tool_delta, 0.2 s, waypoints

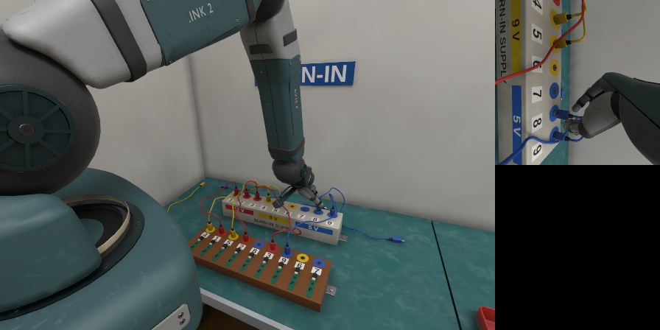R 193 405 643, 62 78 5, -7 0 100, 9, tips 15 30 124, 15 64 125, 6 43 72. Base. Camera 508, -2 39 92, 100 6 0

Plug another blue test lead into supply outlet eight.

R500500501500500500492t500505500i501494500m500500502 B500500500
